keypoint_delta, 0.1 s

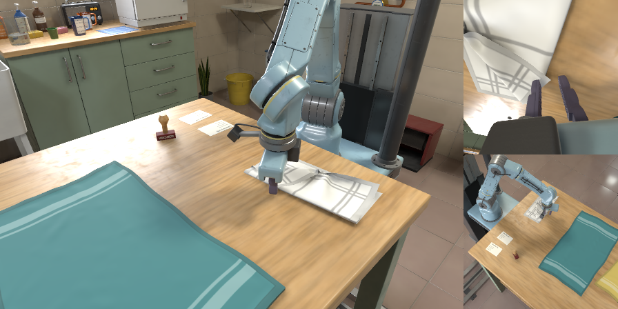R 84 391 552, 3 99 10, -28 11 -96, 26. Base. Camera 415, -1 52 86, 100 2 0

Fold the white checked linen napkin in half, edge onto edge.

R500502500
